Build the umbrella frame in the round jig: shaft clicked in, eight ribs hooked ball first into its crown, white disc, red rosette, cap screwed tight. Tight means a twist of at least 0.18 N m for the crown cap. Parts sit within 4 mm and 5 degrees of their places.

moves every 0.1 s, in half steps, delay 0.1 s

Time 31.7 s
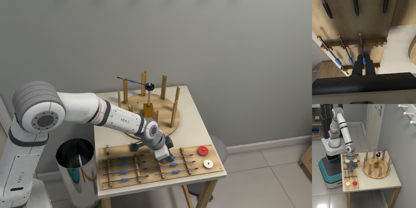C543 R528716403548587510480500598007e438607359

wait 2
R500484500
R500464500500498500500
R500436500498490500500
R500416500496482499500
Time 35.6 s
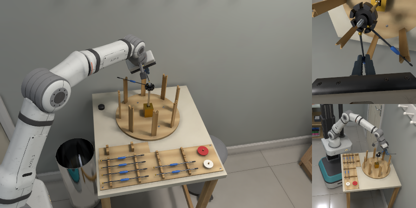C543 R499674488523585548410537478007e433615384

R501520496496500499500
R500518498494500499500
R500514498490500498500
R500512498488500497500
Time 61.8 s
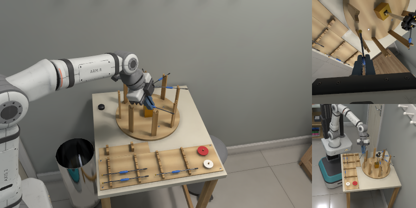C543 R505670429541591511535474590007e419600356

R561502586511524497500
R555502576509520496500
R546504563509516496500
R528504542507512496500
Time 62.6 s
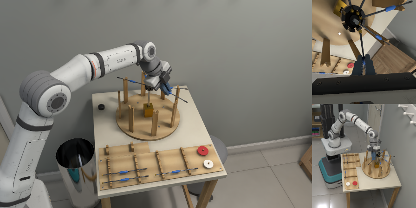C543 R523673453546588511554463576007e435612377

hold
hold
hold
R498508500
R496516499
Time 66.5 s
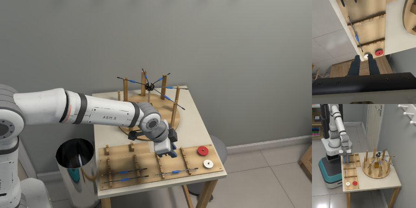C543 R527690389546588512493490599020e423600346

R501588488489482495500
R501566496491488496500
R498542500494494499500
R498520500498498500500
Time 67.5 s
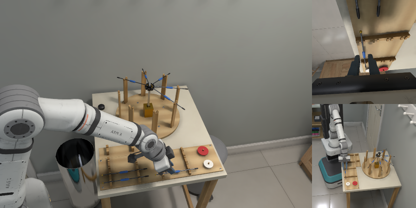C543 R527709387548587511480498598020e431602350

R516526502
R517528504
R514526503
R510518502
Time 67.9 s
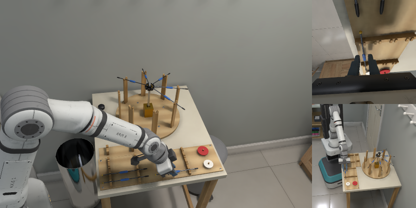C543 R530713388548587511480498598020e436604352

R504508501
hold
hold
R500500500500500500480
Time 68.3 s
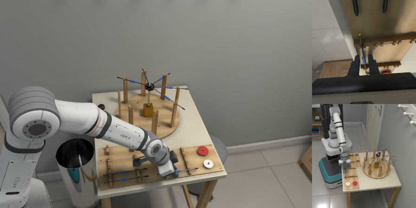C543 R531716388548587511480498598020e438605353

hold
hold
hold
hold
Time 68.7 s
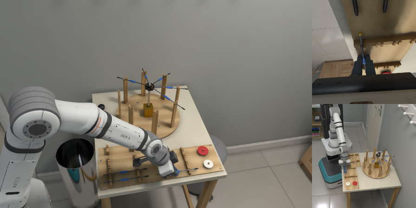C543 R531716388548587511480498598007e438605353

hold
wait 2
R500482500
R500460500500502500500
R500432500502508500500
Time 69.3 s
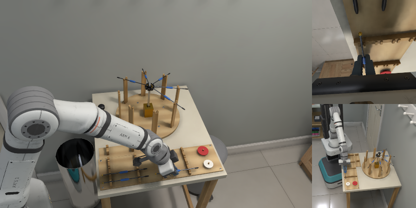C543 R531714388548587511481498598007e438605352

R500410500503516503500
R500396502505524503500
R499390506506530501500
R497390514508534502500
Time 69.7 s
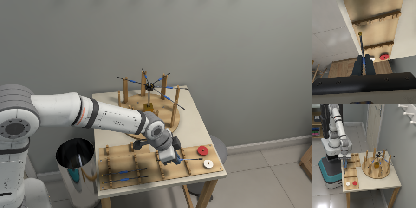C543 R531694388548588507494495600007e429602349

R493392521508536502500
R491404527508536502500
R488414532508536500500
R484426539508538500500
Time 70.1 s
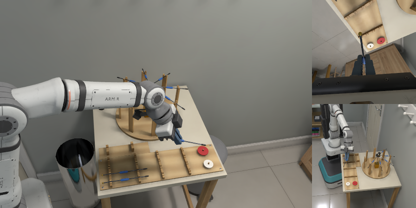C543 R529674392548588500518490598007e423600348

R482436545509538498500
R480450553509538498500
R477462558509536498500
R474474563509536498500
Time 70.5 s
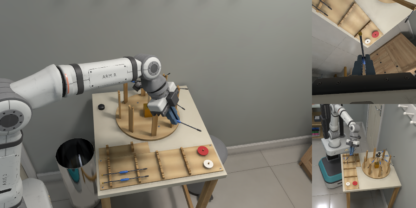C543 R525659403547588492548483586007e423600352

R472484569509538496500
R471492573509538496500
R471498575507536496500
R471504575507536496500
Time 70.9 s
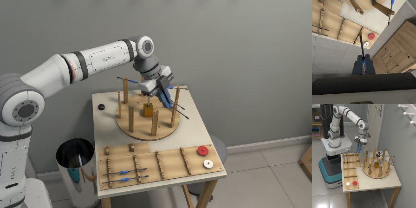C543 R519655418546588484569476568007e426603361

R471510573507538496500
R472514569508538494500
R473518565508536494500
R475528558506536493500
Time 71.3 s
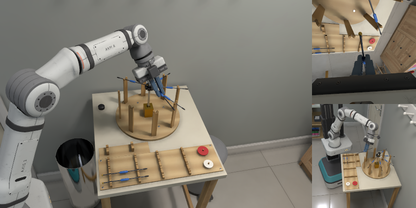C543 R513657432544587477583471548007e430609373

R479540548506536493500
R486554530506532493500
R493562513503528495500
R497554503503518497500
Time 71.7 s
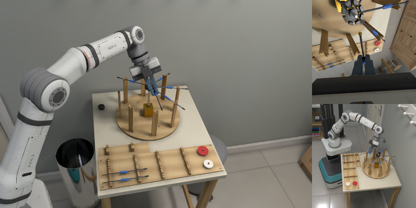C543 R509667443541586469591465521007e433615384

R500540502502508499500
R500520498
hold
R500500500
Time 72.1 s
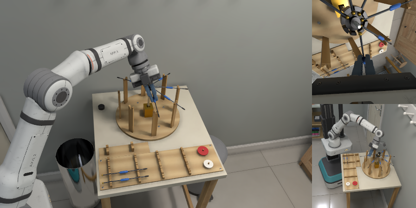C543 R509675443540586467592463515007e434617386

hold
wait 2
R498508501
R497516503502500500500
R499518504504500501500
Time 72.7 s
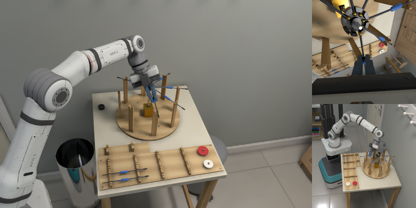C543 R508676443540586467592463515007e434617386

R500516500506500501500
R498514500508500502500
R500510502510500502500
R500506502512500501500
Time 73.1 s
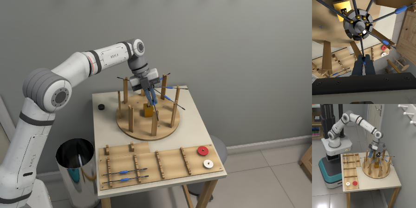C543 R508679444539588472592464514007e434616385

R500506502510500501513
R500502502506500501500
hold
R500500500
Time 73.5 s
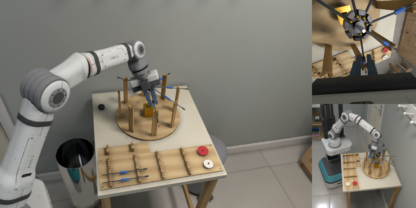C543 R508680444538590477593464511017e433615383

hold
hold
hold
R493484502
R488466505500498500500
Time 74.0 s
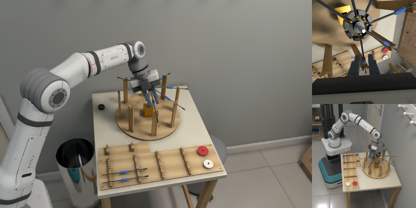C543 R508680444538590477593464511020e433615383

R488446505500490502500
R492436500497482505500
R488440482494474507500
R483450463492470506500
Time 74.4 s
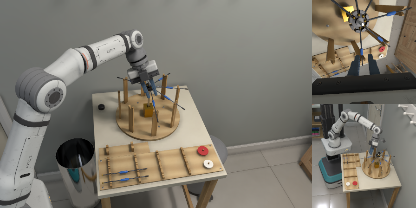C543 R506668445538590479592466521020e431613381

R475464446492466506500
R471474437492464506500
R468482430492464506500
R465488425492464506500
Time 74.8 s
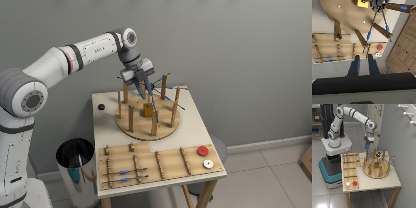C543 R501662434538591483586472543020e424605369

R464492423492464506500
R464494421492464506500
R464500421493464504500
R464504423493464504500
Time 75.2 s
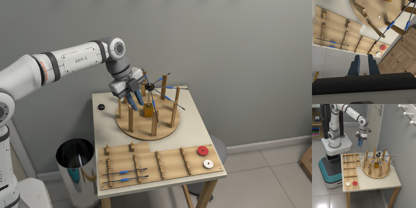C543 R492660416538592490569479569020e413599352

R465512427491462504500
R470520432491462502500
R472530439491464502500
R473538444491464502500
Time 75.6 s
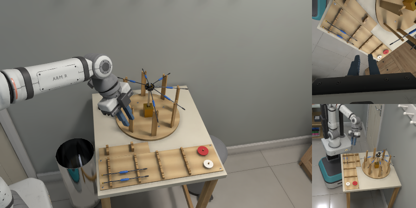C543 R486663402539592495550484585020e402596337

R475548450491464502500
R480558456491464502500
R483568463492464500500
R485578469492464500500
